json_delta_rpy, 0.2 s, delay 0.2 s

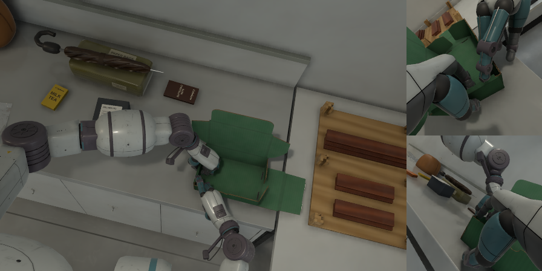R 416 -320 51, 54 25 -81, 72 36 59, 55, tips 22 12 152, 21 121 151, 9 54 93. L 519 -307 31, 2 9 -100, 18 98 10, 4, tips 21 -47 151, 29 -71 153, 6 -73 153. Base. Camera 32 -229 1342, 43 -5 -90, 7 -99 9

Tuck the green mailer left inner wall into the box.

{"right": {"grip": 0.33, "index": {"index_x": 0.9, "index_y": -6.8, "index_z": -1.6}}, "left": {"grip": 0.00}}
